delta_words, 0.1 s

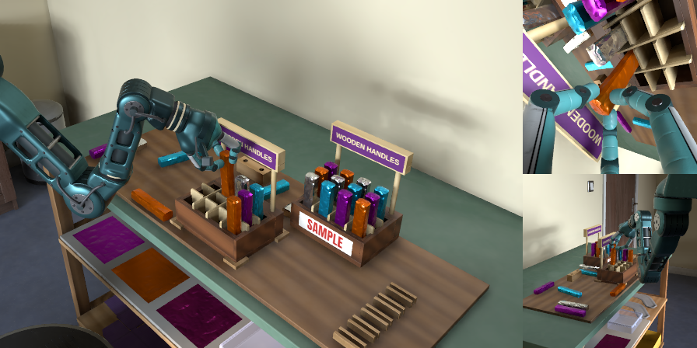R -72 644 1044, 40 83 40, -90 28 32, 20, tips 0 -23 152, 8 4 150, -20 11 152. Base. Camera 834, 1 55 84, 100 -2 0

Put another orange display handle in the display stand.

R down 12 close 15t499514493i498499499m514485491 B500500500
